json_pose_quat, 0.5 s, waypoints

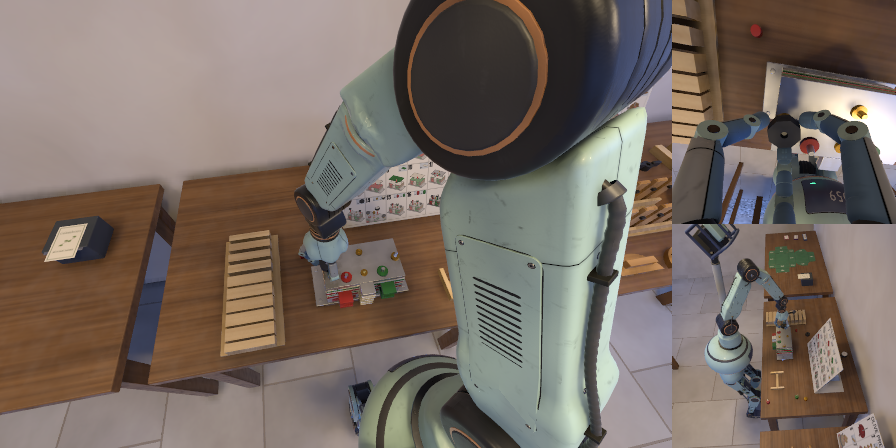R 336 168 139, 0 0 -100, -35 -94 0, 38, tips 0 -27 146, 23 14 146, -23 14 146. Base. Head -10 56. Camera 39 198 754, 55 -10 -83, -17 -98 0
{"arm": {"position": [0.336, 0.168, 0.139], "rotation": [0.000, -0.984, 0.180, 0.000], "gripper": 0.038, "thumb": [0.000, -0.027, 0.146], "index": [0.023, 0.014, 0.146], "middle": [-0.023, 0.014, 0.146]}, "base": [0.000, 0.000, 0.000], "head": [-0.175, 0.979]}

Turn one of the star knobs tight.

{"arm": {"rotation": [0.001, -0.921, -0.391, -0.004], "gripper": 0.042, "thumb": [0.000, -0.029, 0.146], "index": [0.025, 0.015, 0.146], "middle": [-0.025, 0.015, 0.146]}}
